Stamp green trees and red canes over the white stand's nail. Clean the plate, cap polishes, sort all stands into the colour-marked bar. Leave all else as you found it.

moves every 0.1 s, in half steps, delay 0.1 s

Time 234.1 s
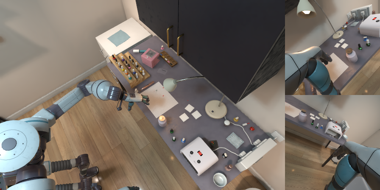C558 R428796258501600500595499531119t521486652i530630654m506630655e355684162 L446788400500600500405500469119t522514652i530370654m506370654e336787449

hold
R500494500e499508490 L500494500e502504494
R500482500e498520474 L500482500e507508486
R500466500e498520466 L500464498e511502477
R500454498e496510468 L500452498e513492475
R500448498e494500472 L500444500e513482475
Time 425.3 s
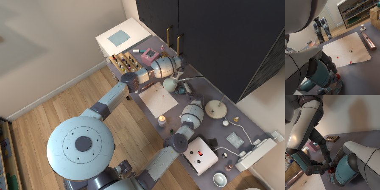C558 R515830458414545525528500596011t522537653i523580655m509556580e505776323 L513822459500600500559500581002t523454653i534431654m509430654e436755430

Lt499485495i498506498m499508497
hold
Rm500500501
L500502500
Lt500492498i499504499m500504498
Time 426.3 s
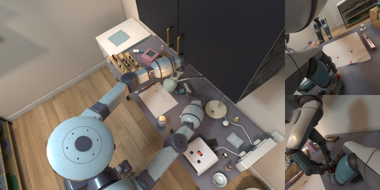C558 R515830458414545525528500596011t522536654i523580655m509556580e506776323 L513822459500600500559500581006t522456653i534429654m509429654e436755430

Lt500504500i500495500m500495500
Lt500506500i500493500m500493500
Li500495500
Lt499502500i500498500m500498500
L500500500500482500500
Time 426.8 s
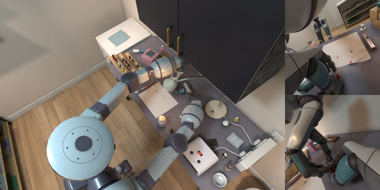C558 R515830458414545525528500596011t522536654i523580655m509556580e506776323 L513822459500600500559500581018t522461653i534423654m509422654e436755430

L498502502500444500500i500501500m500501500
L496502504500412500500e430520530
L494502504500400500500
Ri501492498 L494498502498398498500
L496498500498396496500e370532538
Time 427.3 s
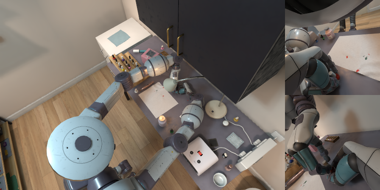C558 R515830458414546525528500596011t522536654i523580655m509556580e505776323 L512823459499600501492499600017t521461653i534423654m509423654e418761437

L496498500498396496500
L496498500498398496500
Ri501493498 L496498500498402496500e373512518
L496498498498406496500
L498498496500412496500
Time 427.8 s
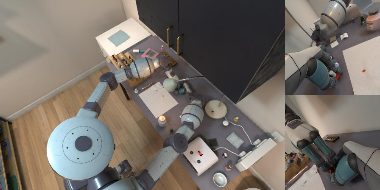C558 R515830458414546525528500596011t522536654i523580655m509556580e505776323 L511823460498600500421498562017t521461653i534424654m509423654e393764443

L500498496500420494500e420484509
L500498496500426494500
L498498498500426496500e451520493
L500500496502426498500e469556480
L500502498502426498500e486580469
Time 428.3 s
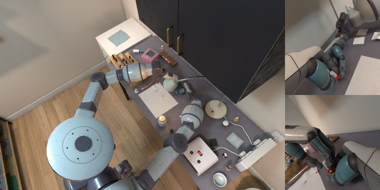C558 R515830458414545525528500596011t522536654i523580655m509556580e505776323 L511822459499600499401499488017t521461653i534424654m509423654e373767443

L504498498502420498500e509600455
L502500498502408500500e535616442
L500500500502420500500t500498500i500501500m500501500
L500500500504458502500t500495500i500504500m500504500
L500498502504488502500t500495500m500504500
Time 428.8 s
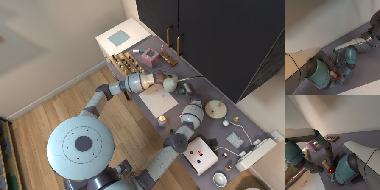C558 R515830458414545525528500596011t522536654i523580655m509556580e505776324 L511822458501600499427500432014t521459653i534425654m509424654e378787433

Lt500495500i500504500m500505500
Lt500495500i499500500m500505500
Lt500500499i500499500m500505500
Lt500501500m500505500
Lm500505500
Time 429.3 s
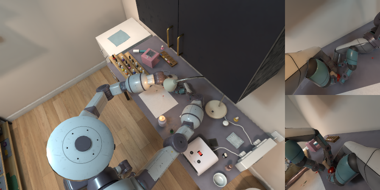C558 R515830458414545525528500596011t522536654i523580655m509556580e505776324 L511822458500600500427500431007t521455653i534426655m509431654e378787433

Lt501495499i499502499m500500499
Lt501489497i499505499m500502498
Lt501487496i499506498m500503497
Lt501489497i499507498m500504498
hold
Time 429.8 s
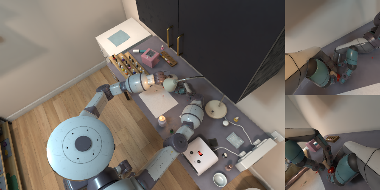C558 R515830458414545525528500596011t522536654i523580655m509556580e505776324 L511822458500600500427500431002t521453653i534426654m509434653e378787433

hold
L500500502500516500500
L500502502500546500500t501490497i499507498
L498504504500568500500t501488496i499508497
L498506506500574500500t501487495i498509497m499503499
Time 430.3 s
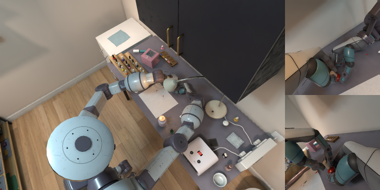C558 R515830458414546525528500596011t522536654i523580655m509556580e505776324 L511822459500600500411500454001t521453653i534427654m509435653e375784435

L500506506498576500500t502486495
L502504504498576500500
L502504506498576498500i498509497
L504504506498576498500i498510497
L504504504498576500500
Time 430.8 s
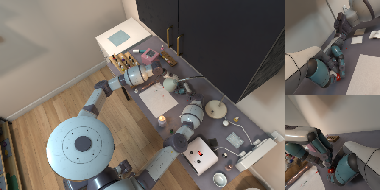C558 R515830458415546525528500596011t522536654i523580655m509556580e505776324 L512822459500600500402500521000t521452652i534426654m508437652e380779437

L504504504500576500500
L504504504500576500500
L504504502500578502500
L506506502500578502500
L506504502500576502500
